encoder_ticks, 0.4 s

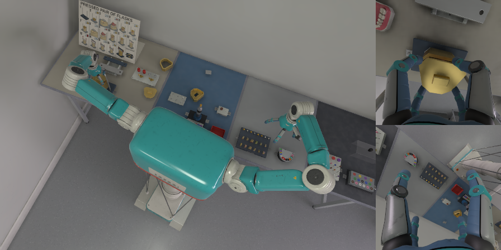R joints -16 134 31 112 -47 82 122, 338 -362 1282, 0 0 -100, 0 100 0, 126, tips 0 -73 123, 72 0 123, 0 72 123, -72 0 123. L joints 7 99 -47 75 -66 55 -48, 260 713 958, 1 -2 -100, 92 -39 2, 75, tips 0 43 123, 46 0 123, 0 -45 123, -50 0 123. Torso joints 582. Base. Camera -340 -91 2419, 38 10 -92, 47 -88 10
1864,3576,2401,3320,1515,2980,3442,126,0,-73,123,72,0,123,0,72,123,-72,0,123,2123,3175,1515,2905,1303,2668,1498,75,0,43,123,46,0,123,0,-45,123,-50,0,123,582,0,0,2048

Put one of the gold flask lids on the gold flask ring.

1864,3575,2400,3321,1514,2980,3442,126,0,-73,123,72,0,123,0,72,123,-72,0,123,2127,3141,1508,2881,1283,2659,1497,60,-1,31,121,17,-8,116,-6,-9,112,-12,-7,113,582,0,0,2048
